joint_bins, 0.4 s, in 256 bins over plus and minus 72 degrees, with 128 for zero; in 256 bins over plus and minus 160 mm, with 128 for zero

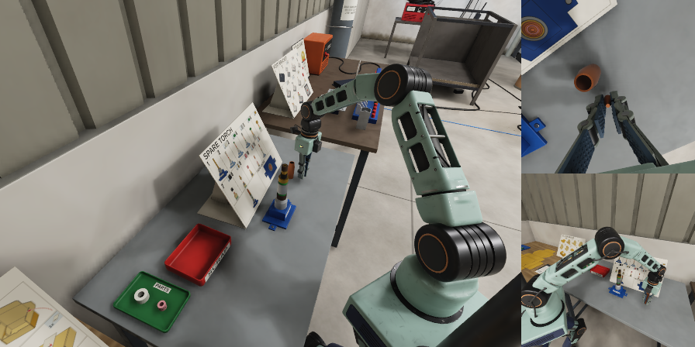R joints 19 50 15 79 -15 53 -23, 612 -103 39, 0 0 -100, 38 -92 0, 11. Torso joints 304. Base. Camera -54 491 721, 68 -40 -62, -49 -87 3

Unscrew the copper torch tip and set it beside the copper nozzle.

128 128 128 128 128 128 128 1 128 128 128 128
